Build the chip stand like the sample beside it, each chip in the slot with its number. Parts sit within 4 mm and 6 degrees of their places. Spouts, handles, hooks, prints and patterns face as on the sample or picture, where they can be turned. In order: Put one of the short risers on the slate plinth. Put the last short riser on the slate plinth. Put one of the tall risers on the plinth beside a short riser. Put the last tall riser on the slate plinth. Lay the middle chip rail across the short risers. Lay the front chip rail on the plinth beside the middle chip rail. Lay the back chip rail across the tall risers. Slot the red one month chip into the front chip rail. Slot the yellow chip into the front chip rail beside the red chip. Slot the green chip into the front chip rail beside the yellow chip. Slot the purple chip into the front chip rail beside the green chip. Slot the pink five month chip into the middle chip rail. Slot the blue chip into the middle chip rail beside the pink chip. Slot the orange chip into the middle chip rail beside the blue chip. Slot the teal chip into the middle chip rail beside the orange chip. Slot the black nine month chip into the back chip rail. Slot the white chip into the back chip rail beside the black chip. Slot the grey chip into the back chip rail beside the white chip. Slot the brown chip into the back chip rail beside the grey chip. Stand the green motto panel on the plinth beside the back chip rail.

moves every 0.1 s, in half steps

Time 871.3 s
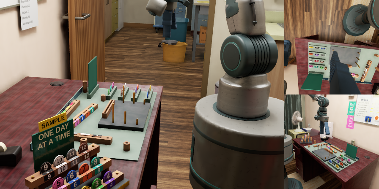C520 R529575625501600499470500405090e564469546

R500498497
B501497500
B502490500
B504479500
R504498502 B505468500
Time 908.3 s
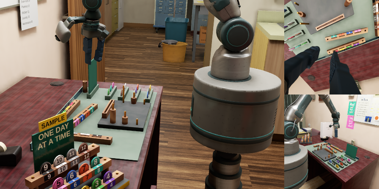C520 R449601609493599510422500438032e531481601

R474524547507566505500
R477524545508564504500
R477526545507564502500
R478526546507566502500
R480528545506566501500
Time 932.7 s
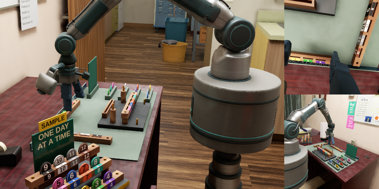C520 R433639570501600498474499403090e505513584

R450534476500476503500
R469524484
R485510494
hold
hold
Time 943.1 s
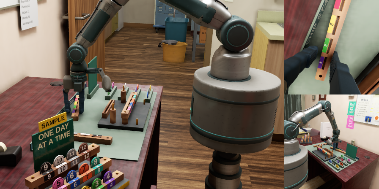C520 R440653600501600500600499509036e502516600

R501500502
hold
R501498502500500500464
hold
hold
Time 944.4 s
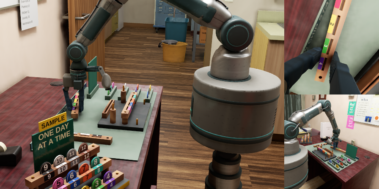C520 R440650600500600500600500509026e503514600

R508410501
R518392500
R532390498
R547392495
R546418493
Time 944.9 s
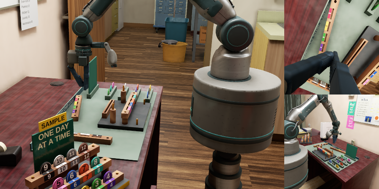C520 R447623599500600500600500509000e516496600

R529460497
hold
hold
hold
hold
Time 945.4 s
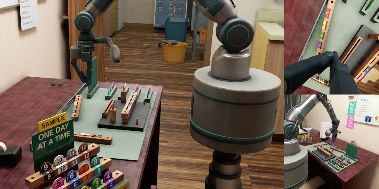C520 R449621599501600500600499509000e519492599

R500498503
R495504507500500500534
R490522510
R484542513
R480564516
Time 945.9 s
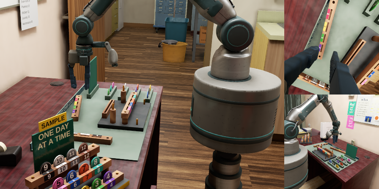C520 R446627601501600500600499509034e516496600

R477578519
R477578519
R480568516
R488548510
R494528508
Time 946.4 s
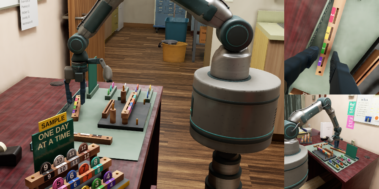C520 R441645605501600500600499509034e506509602

R498510504
hold
hold
hold
R500504500
R500512497
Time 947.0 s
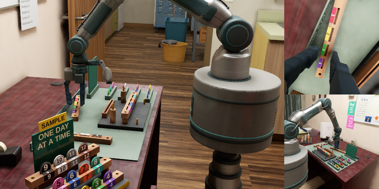C520 R440646605501600500600499509034e505511603

R500526497
R499532498498500501500
R500530500
R498520501
hold
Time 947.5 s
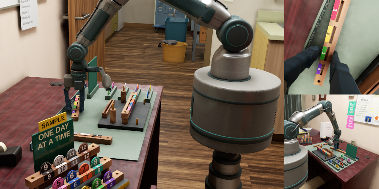C520 R440653605501600500600499509034e502516603

hold
hold
R503498500500500500466
hold
hold
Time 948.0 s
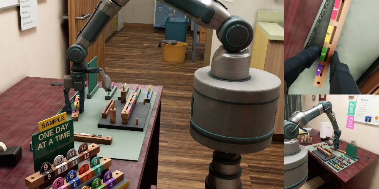C520 R440654604501600500600499509029e502516603

R501496502
hold
hold
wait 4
R504496502
hold
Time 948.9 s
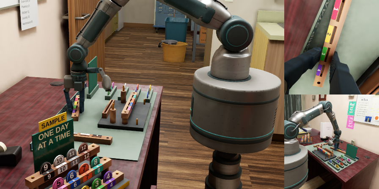C520 R440654605501600500600499509025e502516603

hold
hold
R501482502
R503464500
R503434500
R510410500
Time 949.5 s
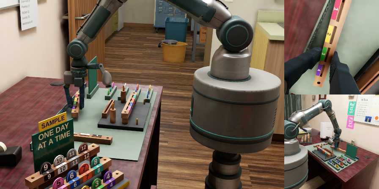C520 R440648605500600500600500509025e504512603

R520394496
R535394492
R545416489500510500500
R550440488500524500500
R547466488499542498500
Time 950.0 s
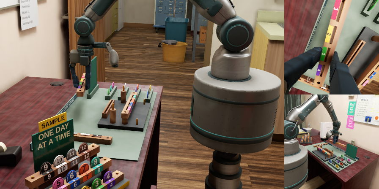C520 R448625603500600500600500501025e517494601

R542478489499556498500
R538488490500566497500
R536490491502566499500
R534492491500566500500
R535494492500566500500
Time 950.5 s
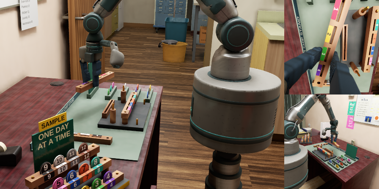C520 R457622600500600500586500449025e523488599

R532496492500566500500
R532498492500566500500
R532498492500566500500
R532498492500566500500
R529500492498566501500
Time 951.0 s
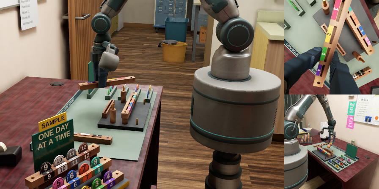C520 R465622597500600501543500410025e527485598

R531502493498568501500
R529500494500568500500
R529500494500566500500
R531502493500566500500
R531504493500566500500
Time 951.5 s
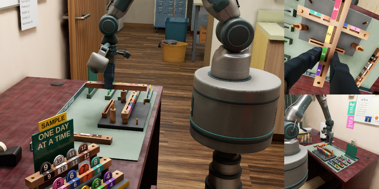C520 R472623596500600500485500401025e530482597

R529504494500566500500
R528504493500566500500
R529504494500568500500
R531504493500568500500
R532506495500566500500
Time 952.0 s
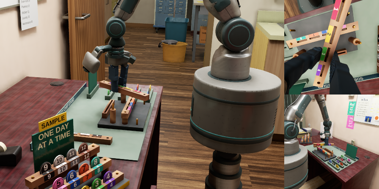C520 R479625594500600501432501427025e532481596

R532508495500566500500
R533508496500566500500
R535508495500566500500
R535508495500566500500
R537510495500566500500
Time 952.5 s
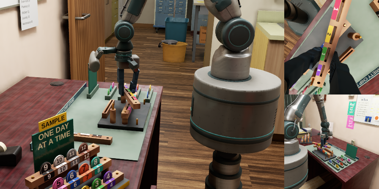C520 R487628592500600501403501477025e533480595

R542514497499560498500
R546518499500552500500
R563530508500532500500
R575542519
R561544540
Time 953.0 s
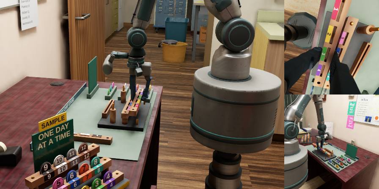C520 R500635593500600501401500513025e532481595

R533536556
R505522553
R493510539
R492502519
R498498507
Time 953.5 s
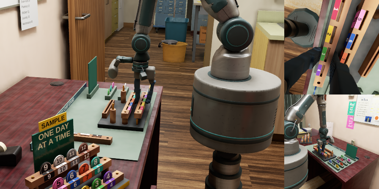C520 R503641604501600500401501513025e527484602

hold
hold
R501498502500502500500
hold
R500502500
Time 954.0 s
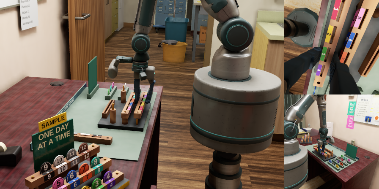C520 R503641604501600501401501513025e527484602

R502506499498502501500
R502508499
R503508500
R501508502
R501510502
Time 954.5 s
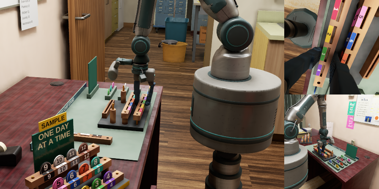C520 R503644604501600500401501514025e525486603

R503510500
R503508500
R503508500
R502508499
R502510499
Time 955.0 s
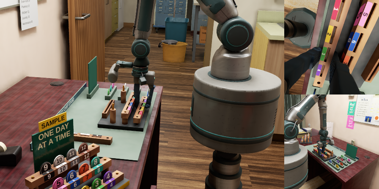C520 R503647604500600500401500514025e522489603

R500508500
R501508502
R503508500
hold
R503500500
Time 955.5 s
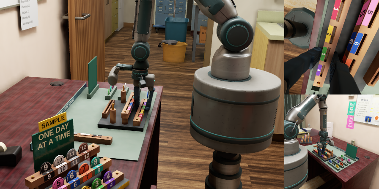C520 R503649604501600500401501514026e520491603

hold
hold
R501498502500500500510
R501498502500500500507
hold
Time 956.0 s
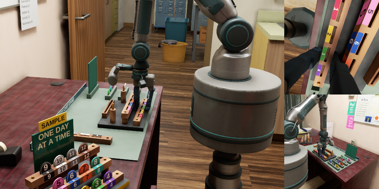C520 R503649604501600500401501514027e520491603

R502498499
hold
hold
hold
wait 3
R501496502
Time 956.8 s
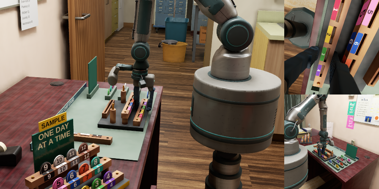C520 R502649604501600500401501514033e520491603

R501486502
R501476502
R503462500
R502450499
R500430497
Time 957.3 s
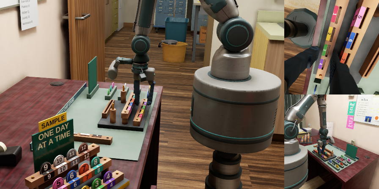C520 R502641604500600500401500514033e526485603

R497412497
R489402486
R476404471500498500504
R458424449500490500500
R444448432500480500500
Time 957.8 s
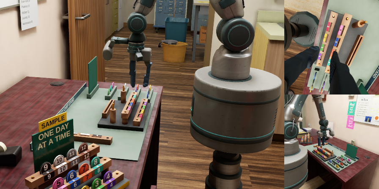C520 R496619596500600500400500510036e544473599

R434478419500464500500
R432498416500450500500
R432512416500440500500
R434520419497436500500
R437526422497434500500
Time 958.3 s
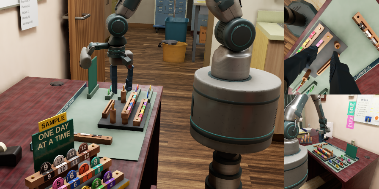C520 R479621576501600501407501463037e536479588

R441530427498434501500
R442532429498434501500
R442536429498434501500
R442538429498434501500
R441540427498436501500
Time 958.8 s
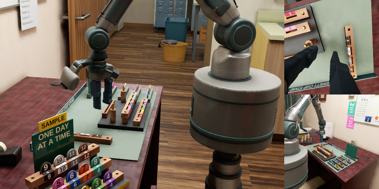C520 R463630557501600501443502418037e523492577

R439544426497438503500
R439548426498442501500
R446548433498452501500
R455544444498466501500
R471538464497482503500
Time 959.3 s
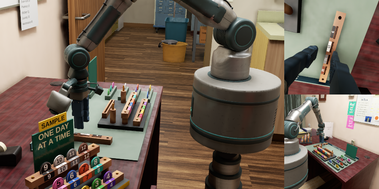C520 R449643540501600501481501402037e512509566

R485528481
R493514495498500501500
R500504500
hold
hold
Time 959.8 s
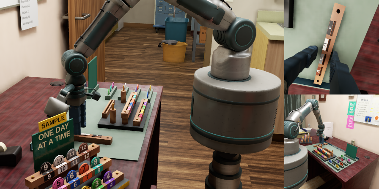C520 R448646539501600500482501402037e510514565

hold
R501504502
R501512502
R503524503
R504532505
R502530506
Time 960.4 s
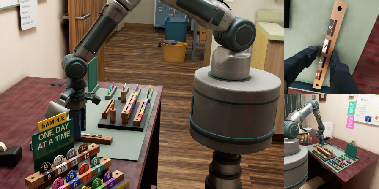C520 R448651539501600500482501402037e509517564

R501518504
R503506503
hold
hold
R503498500498500501463
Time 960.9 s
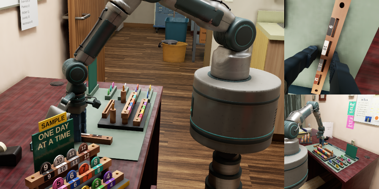C520 R448654539501600500482500402037e508518564

hold
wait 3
R501496502
hold
hold
R503484500
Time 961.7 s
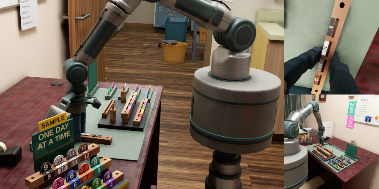C520 R448654539500600500482500402025e508518564

R504470505500502500500
R510450515500512500500
R517438530500524500500
R526432551500540500500
R534438567502552499500
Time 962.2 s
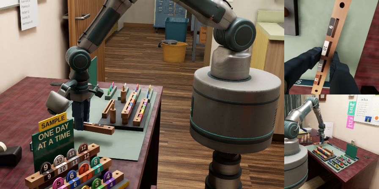C520 R451642545500600500467499406025e512508569

R539448577502560499500
R541454575502562499500
R541460575502562499500
R539466577502562499500
R539470577500562500500
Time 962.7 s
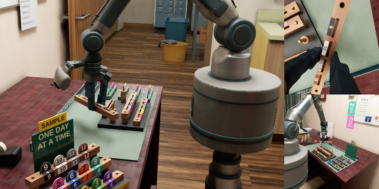C520 R460632564500600500423500437025e520494580

R540470578500562500500
R540472578502562499500
R542474580502562499500
R544478586502560499500
R546482589502558499500
